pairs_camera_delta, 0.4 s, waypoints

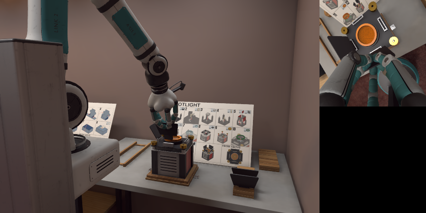R 27 64 944, 17 81 55, -30 58 -76, 9, tips 0 -9 145, 10 -2 149, 8 13 147, -7 12 147, -11 -3 147. Base. Camera 1262, -1 -99 -17

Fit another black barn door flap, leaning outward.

position x=-1 y=+1 z=+2 rotation rx=-1.5 ry=-0.6 rz=+0.3 grip=-9 thumb thumb_x=+0 thumb_y=+2 thumb_z=-1 index index_x=-3 index_y=+6 index_z=-3 middle middle_x=-3 middle_y=-6 middle_z=-3 ring ring_x=+3 ring_y=-7 ring_z=-4 little little_x=+2 little_y=+4 little_z=-2 | base forward=+0 left=+0 turn_left=+0.0
